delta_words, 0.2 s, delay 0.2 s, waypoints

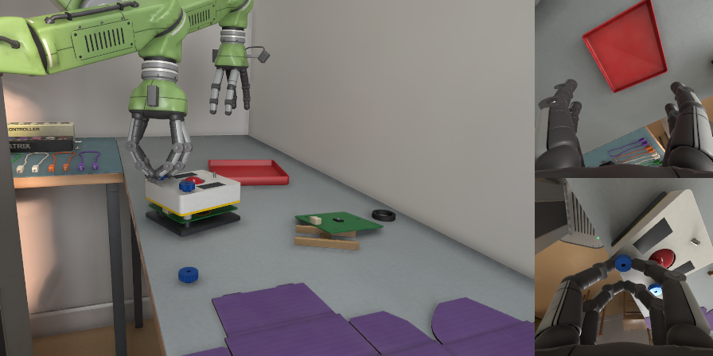R -177 178 683, 1 98 -21, 100 0 3, 19, tips 18 -18 146, 18 17 146, -18 5 146, -18 -6 146. L -85 100 1041, 0 100 0, -24 0 -97, 126, tips 18 74 147, 18 -74 147, -18 -74 147, -18 74 147. Base. Camera 270, 1 26 97, 100 -4 0

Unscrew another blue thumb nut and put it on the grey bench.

R right 12 down 1 away 5 ccw 45 close 15t500508497i500490497m500491496r500509496 L left 1 up 1 near 1 tipaway 0 B500501500
